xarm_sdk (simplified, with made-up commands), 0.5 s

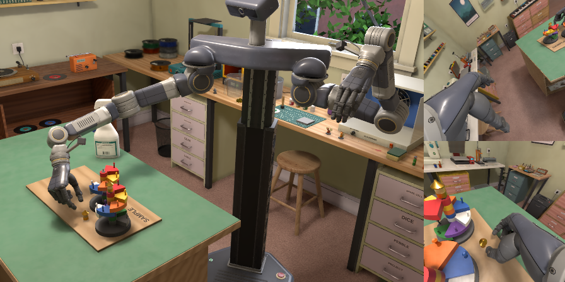R 578 -471 73, -5 47 -88, 99 10 0, 18, tips 15 24 124, 15 70 125, 6 44 75, -10 40 66, -21 40 59. L 372 339 437, 2 -5 -100, -92 38 -4, 96, tips 15 12 123, 21 -106 124, 4 -106 125, -13 -107 122, -28 -104 102. Base. Camera 1634 304 885, -87 -25 -42, -29 96 3
right.set_servo_cartesian([577.6, -471.4, 72.8, -180.0, -28.2, 95.7])
right.set_gripper_position(161)
right.move_thumb(15.1, 23.6, 124.0)
right.move_index(15.4, 70.0, 125.0)
right.move_middle(6.2, 43.5, 74.6)
right.move_ring(-9.9, 40.0, 65.7)
right.move_little(-21.1, 39.6, 59.0)
left.set_servo_cartesian([372.4, 339.0, 437.2, -177.8, -2.4, -112.3])
left.set_gripper_position(850)
left.move_thumb(15.0, 12.0, 123.1)
left.move_index(21.1, -105.7, 124.2)
left.move_middle(4.0, -106.2, 125.3)
left.move_ring(-12.6, -106.9, 121.5)
left.move_little(-28.2, -104.4, 102.2)
base.move(0.0, 0.0, 0.0)

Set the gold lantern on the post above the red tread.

right.set_servo_cartesian([576.5, -459.3, 49.9, -180.0, -28.0, 95.8])
right.set_gripper_position(163)
right.move_thumb(15.2, 23.4, 124.0)
right.move_index(15.3, 70.3, 125.1)
right.move_middle(6.1, 43.6, 75.0)
right.move_ring(-9.9, 39.9, 65.7)
right.move_little(-21.5, 39.7, 58.2)
left.set_servo_cartesian([372.3, 338.7, 437.3, -177.8, -2.4, -112.3])
base.move(-0.1, 0.1, 0.0)
